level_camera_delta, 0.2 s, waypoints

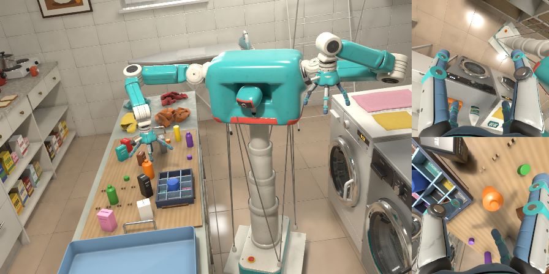R -358 854 1469, 1 100 0, -14 0 99, 73, tips 0 -48 124, 97 0 108, 0 39 123, -96 0 109. L 369 574 1227, 0 100 0, -95 0 31, 126, tips 0 73 123, 73 0 123, 0 -73 123, -73 0 123. Base. Camera 996, -6 47 88, 99 12 0

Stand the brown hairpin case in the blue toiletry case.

R470501543499515500489t500507500i500500500m500495500r500500500 L501501500500500500500 B500500500
